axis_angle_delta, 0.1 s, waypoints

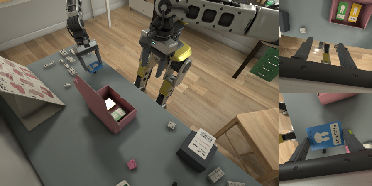R 422 -139 132, 0 37 -93, 100 1 0, 79. L 368 214 327, 14 0 -99, 0 -100 0, 60. Base. Camera 687 468 699, -45 -42 -79, -73 68 5

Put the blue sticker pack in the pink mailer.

right position: 1.4 5.3 0.6; rotation: 0.01 0.01 -1.00 21.1; gripper: 7.7
left position: 0.0 0.0 0.0; rotation: -0.70 -0.65 0.28 0.2
base: 0.0 0.0 0.0
